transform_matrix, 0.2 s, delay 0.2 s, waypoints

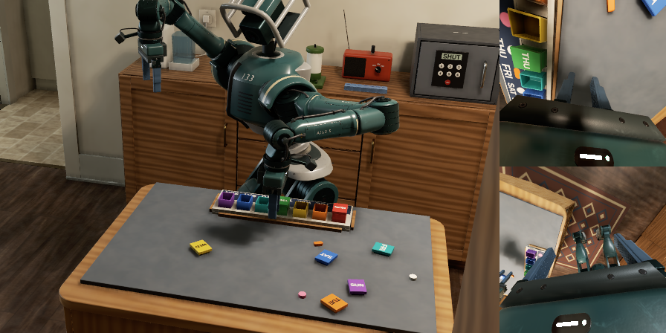R 415 31 296, 0 0 -100, 0 -100 0, 110. L 233 520 87, 1 -1 -100, 56 83 0, 30. Base. Camera 874 1857 905, -36 -83 -43, -92 38 3
right matrix: 1.000 0.000 0.000 0.415 0.000 -1.000 0.000 0.031 0.000 0.000 -1.000 0.296; gripper: 0.110
left matrix: -0.827 0.563 0.012 0.233 0.563 0.827 -0.009 0.520 -0.015 -0.001 -1.000 0.087; gripper: 0.030
base: 0.000 0.000 0.000

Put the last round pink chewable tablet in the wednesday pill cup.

left matrix: -0.826 0.563 0.018 0.242 0.563 0.826 0.003 0.580 -0.013 0.013 -1.000 0.087
